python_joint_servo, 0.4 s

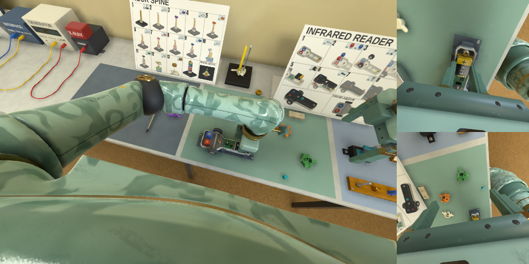R joints 99 73 -95 124 -125 106 -72, 380 -328 1005, 0 0 -100, -100 1 0, 110. L joints 66 -2 -90 86 94 -108 -148, 361 -88 840, 1 0 -100, -100 3 -1, 29. Torso joints 346. Base. Camera 123 16 1361, 43 11 -89, 25 -97 0
right.servo_j([1.724, 1.282, -1.661, 2.171, -2.175, 1.849, -1.258])
right.gripper.move(0.110)
left.servo_j([1.156, -0.043, -1.578, 1.500, 1.638, -1.886, -2.585])
left.gripper.move(0.029)
torso.move(0.346)
base.move(0.000, 0.000, 0.000)

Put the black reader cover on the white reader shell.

right.servo_j([1.725, 1.282, -1.660, 2.171, -2.174, 1.850, -1.259])
left.servo_j([1.156, -0.040, -1.580, 1.506, 1.636, -1.885, -2.583])
left.gripper.move(0.042)
